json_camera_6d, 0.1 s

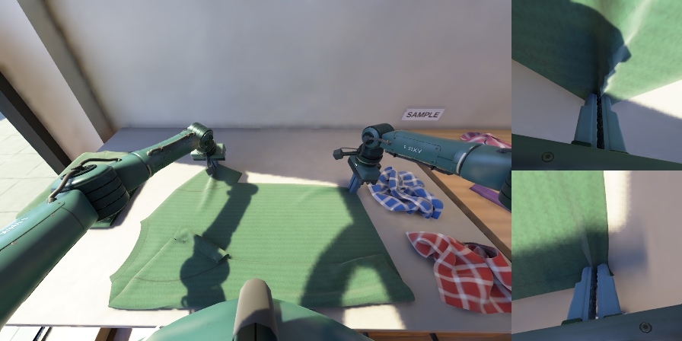R 334 61 672, 0 75 67, 0 -67 75, 4. L -163 -30 771, 1 35 94, -100 1 0, 3. Base. Head 0 41. Camera 1304, 0 -75 -66
{"right": {"position": [0.334, 0.061, 0.672], "rotation": [-1.000, 0.001, 0.006, 0.004, -0.665, 0.747], "gripper": 0.004}, "left": {"position": [-0.163, -0.030, 0.771], "rotation": [0.007, 0.935, -0.354, -1.000, 0.008, 0.004], "gripper": 0.003}, "base": [0.000, 0.000, 0.000], "head": [-0.001, 0.722]}

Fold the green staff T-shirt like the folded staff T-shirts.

{"right": {"position": [0.334, 0.062, 0.669], "rotation": [-1.000, 0.001, 0.006, 0.004, -0.672, 0.741], "gripper": 0.006}, "left": {"position": [-0.164, -0.033, 0.760], "rotation": [0.007, 0.941, -0.337, -1.000, 0.008, 0.004], "gripper": 0.004}, "base": [0.000, 0.000, 0.000], "head": [-0.001, 0.723]}
